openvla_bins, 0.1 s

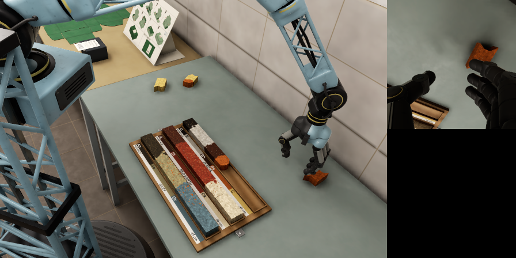R 354 98 1082, -6 72 69, 83 42 -36, 62, tips 0 -43 176, 30 41 178, 0 42 178, -30 41 178. Base. Camera 889, 4 -73 -69

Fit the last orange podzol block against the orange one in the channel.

143 131 127 127 141 139 104 128 128 128 128 128 128 128 128 128 128 128 128 128 128 128
